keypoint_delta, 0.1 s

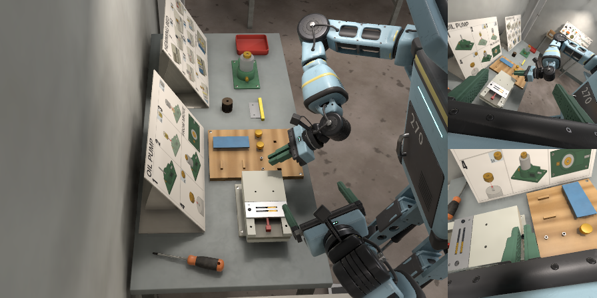R 177 1080 921, -77 64 -4, -5 0 100, 7. L 206 788 566, -20 32 93, 92 -27 29, 110. Base. Camera 1193, 2 75 66, 100 -3 0

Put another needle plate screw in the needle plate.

R510492445500500509500500495 L500500500 B500500500
